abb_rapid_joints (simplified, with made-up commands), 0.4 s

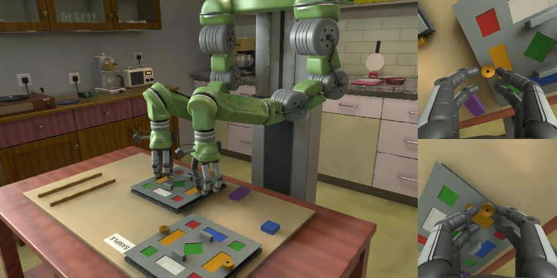R joints -10 -20 65 69 61 -149 -149, 457 -133 50, 0 0 -100, -76 -65 0, 30, tips 19 -23 147, 18 23 147, -18 23 147, -18 -23 147. L joints -21 -26 85 45 48 -131 135, 451 56 49, 0 0 -100, -41 -91 0, 29, tips 19 23 147, 18 -23 146, -18 -23 146, -18 23 146. Torso joints 656. Base. Camera 1101 660 480, -71 -64 -30, -66 75 -3
T_ROB_R: MoveAbsJ [-9.8,-20.0,64.7,68.6,61.4,-149.5,-149.2], v10, fine, tool0;
T_ROB_R: g_MoveTo 29.9;
T_ROB_R: Set_thumb [18.6,-22.8,146.7];
T_ROB_R: Set_index [18.4,23.1,146.5];
T_ROB_R: Set_middle [-18.4,22.6,146.7];
T_ROB_R: Set_ring [-18.4,-22.7,146.6];
T_ROB_L: MoveAbsJ [-20.9,-25.6,85.4,44.5,47.6,-130.9,134.6], v10, fine, tool0;
T_ROB_L: g_MoveTo 29.5;
T_ROB_L: Set_thumb [18.7,22.6,146.6];
T_ROB_L: Set_index [18.4,-22.9,146.2];
T_ROB_L: Set_middle [-18.4,-22.8,146.4];
T_ROB_L: Set_ring [-18.4,22.6,146.4];
Set_torso [655.8];
Set_base [0.0,0.0,0.0];

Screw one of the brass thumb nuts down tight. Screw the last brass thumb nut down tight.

T_ROB_R: MoveAbsJ [-9.3,-19.8,62.7,71.4,63.4,-151.7,-161.4], v30, fine, tool0;
T_ROB_R: g_MoveTo 27.7;
T_ROB_R: Set_thumb [18.6,-22.5,146.7];
T_ROB_R: Set_index [18.4,21.7,146.6];
T_ROB_R: Set_middle [-18.4,22.0,146.7];
T_ROB_R: Set_ring [-18.4,-22.3,146.7];
T_ROB_L: MoveAbsJ [-21.6,-26.2,87.7,41.6,46.5,-129.3,147.2], v30, fine, tool0;
T_ROB_L: g_MoveTo 28.3;
T_ROB_L: Set_thumb [18.7,22.3,146.6];
T_ROB_L: Set_index [18.4,-22.5,146.2];
T_ROB_L: Set_middle [-18.4,-22.2,146.4];
T_ROB_L: Set_ring [-18.4,22.0,146.4];
Set_torso [654.6];
Set_base [0.1,0.2,0.0];
